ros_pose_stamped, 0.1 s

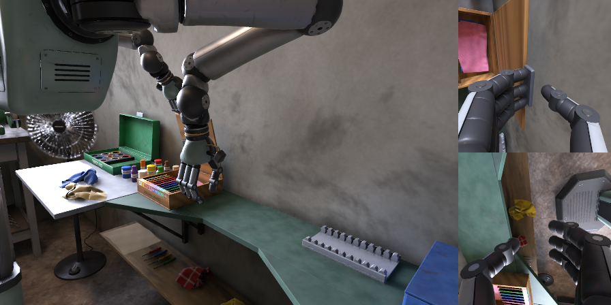R 335 -164 174, 14 -1 -99, -99 8 -14, 39, tips 0 -30 145, 23 27 147, 0 27 147, -23 27 146. L 621 202 345, 69 -7 -72, 72 -6 69, 18, tips 0 18 145, 23 -17 147, 0 -17 146, -23 -17 147. Base. Camera -168 -673 454, 74 63 -24, 65 -76 2
right_pose: {position: {x: 0.3353, y: -0.1637, z: 0.1739}, orientation: {x: -0.676, y: 0.733, z: -0.052, w: 0.050}}
right_gripper: {position: 0.0394}
right_thumb: {thumb_x: 0.0000, thumb_y: -0.0297, thumb_z: 0.1452}
right_index: {index_x: 0.0230, index_y: 0.0275, index_z: 0.1466}
right_middle: {middle_x: 0.0000, middle_y: 0.0275, middle_z: 0.1465}
right_ring: {ring_x: -0.0230, ring_y: 0.0274, ring_z: 0.1464}
left_pose: {position: {x: 0.6214, y: 0.2023, z: 0.3447}, orientation: {x: 0.685, y: 0.625, z: 0.250, w: 0.278}}
left_gripper: {position: 0.0180}
left_thumb: {thumb_x: 0.0000, thumb_y: 0.0184, thumb_z: 0.1448}
left_index: {index_x: 0.0230, index_y: -0.0173, index_z: 0.1466}
left_middle: {middle_x: 0.0000, middle_y: -0.0173, middle_z: 0.1463}
left_ring: {ring_x: -0.0230, ring_y: -0.0171, ring_z: 0.1466}
base: {forward: 0.0000, left: 0.0000, turn_left: 0.000}

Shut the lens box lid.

right_pose: {position: {x: 0.3352, y: -0.1636, z: 0.1738}, orientation: {x: -0.676, y: 0.733, z: -0.052, w: 0.050}}
right_gripper: {position: 0.0393}
right_thumb: {thumb_x: 0.0000, thumb_y: -0.0298, thumb_z: 0.1451}
right_index: {index_x: 0.0230, index_y: 0.0282, index_z: 0.1465}
right_middle: {middle_x: 0.0000, middle_y: 0.0274, middle_z: 0.1464}
right_ring: {ring_x: -0.0230, ring_y: 0.0273, ring_z: 0.1463}
left_pose: {position: {x: 0.6059, y: 0.2036, z: 0.3364}, orientation: {x: 0.688, y: 0.627, z: 0.246, w: 0.271}}
left_gripper: {position: 0.0183}
left_thumb: {thumb_x: 0.0000, thumb_y: 0.0182, thumb_z: 0.1448}
left_index: {index_x: 0.0230, index_y: -0.0172, index_z: 0.1465}
left_middle: {middle_x: 0.0000, middle_y: -0.0174, middle_z: 0.1462}
left_ring: {ring_x: -0.0230, ring_y: -0.0169, ring_z: 0.1465}
base: {forward: 0.0001, left: 0.0001, turn_left: 0.000}
